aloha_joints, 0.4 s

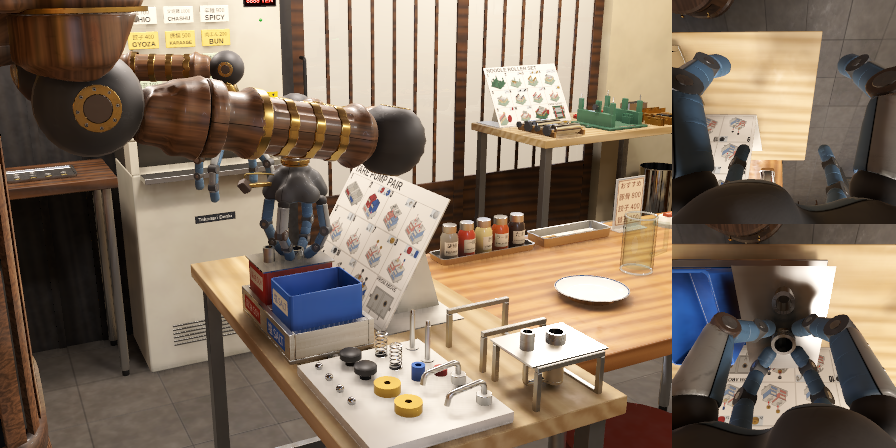R joints -2 78 -91 92 80 -89 49, 520 233 129, -3 0 -100, 71 71 -3, 38, tips 0 -29 178, 28 0 178, 0 28 178, -29 0 178. L joints 93 87 -93 116 86 -88 -23, 498 570 194, 1 -1 -100, -70 71 -1, 176, tips 0 98 179, 97 0 179, 0 -98 179, -98 0 179. Torso joints 323. Base. Camera -26 -1191 639, 39 87 -29, 91 -42 -2
[1.631, 1.518, -1.626, 2.019, 1.506, -1.531, -0.406, 0.90, 0.000, 0.098, 0.179, 0.097, 0.000, 0.179, 0.000, -0.098, 0.179, -0.098, 0.000, 0.179, -0.033, 1.362, -1.589, 1.609, 1.393, -1.558, 0.860, 0.19, 0.000, -0.029, 0.178, 0.028, 0.000, 0.178, 0.000, 0.028, 0.178, -0.029, 0.000, 0.178, 0.323, 0.000, 0.000, 0.000]

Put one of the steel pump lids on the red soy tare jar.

[1.631, 1.518, -1.626, 2.019, 1.506, -1.531, -0.406, 0.90, 0.000, 0.098, 0.179, 0.098, 0.000, 0.179, 0.001, -0.098, 0.179, -0.098, 0.001, 0.179, -0.032, 1.370, -1.578, 1.613, 1.401, -1.569, 0.860, 0.27, 0.000, -0.035, 0.179, 0.035, 0.000, 0.179, 0.001, 0.039, 0.179, -0.035, 0.000, 0.179, 0.323, 0.000, 0.000, 0.000]
